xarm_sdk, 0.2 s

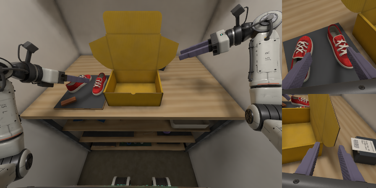R 623 -202 1061, 34 78 -52, 92 -39 3, 45. L 545 330 961, 69 -27 -67, -31 -95 7, 86. Base. Camera 150 1 1266, 69 1 -72, 1 -100 0
right.set_servo_cartesian([622.6, -202.0, 1060.5, 177.2, -58.3, 69.5])
right.set_gripper_position(297)
left.set_servo_cartesian([545.3, 330.0, 960.7, 174.1, -47.6, -13.7])
left.set_gripper_position(571)
base.move(0.0, 0.0, 0.0)

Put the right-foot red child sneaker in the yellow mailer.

right.set_servo_cartesian([639.3, -206.5, 1060.6, 180.1, -55.2, 65.3])
left.set_servo_cartesian([554.6, 308.7, 960.7, 171.6, -37.7, -5.9])
